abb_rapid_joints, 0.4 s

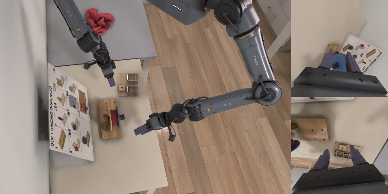R joints 59 40 -108 109 -49 -24 -2, 290 -117 121, -7 22 -97, -50 -85 -16, 64. L joints 8 56 -60 105 0 -16 -32, 417 190 136, 60 -46 -66, 65 -21 73, 42. Torso joints 711. Base. Camera 836 432 1299, -43 -25 -87, -63 77 9
T_ROB_R: MoveAbsJ [59.2,39.6,-107.7,109.0,-49.4,-24.4,-1.8], vmax, fine, tool0;
T_ROB_R: g_MoveTo 64.0;
T_ROB_L: MoveAbsJ [8.3,56.1,-60.4,105.0,0.0,-16.4,-31.5], vmax, fine, tool0;
T_ROB_L: g_MoveTo 41.7;
Set_torso [711.0];
Set_base [0.0,0.0,0.0];

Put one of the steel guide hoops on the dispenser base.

T_ROB_R: MoveAbsJ [51.6,33.6,-105.2,100.3,-48.3,-17.4,8.4], vmax, fine, tool0;
T_ROB_L: MoveAbsJ [13.6,57.0,-58.0,109.9,-15.3,-38.0,-22.0], vmax, fine, tool0;
Set_base [-0.1,0.0,0.0];
